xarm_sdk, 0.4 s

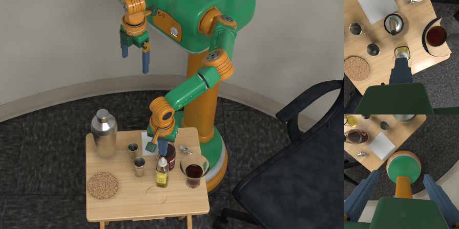R 324 57 992, 0 0 -100, 0 -100 0, 80. L 421 277 835, -8 -4 -100, -47 88 1, 0. Camera 1140 958 2267, -46 -42 -78, -70 71 3
right.set_servo_cartesian([324.2, 57.2, 992.2, 179.9, 0.1, 0.0])
right.set_gripper_position(850)
left.set_servo_cartesian([420.7, 277.5, 835.5, 179.7, -5.2, -152.1])
left.set_gripper_position(0)

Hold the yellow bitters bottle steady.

right.set_servo_cartesian([324.6, 57.0, 992.1, 179.9, 0.0, 0.0])
left.set_servo_cartesian([422.2, 280.7, 834.4, 179.9, -5.1, -151.3])
left.set_gripper_position(649)
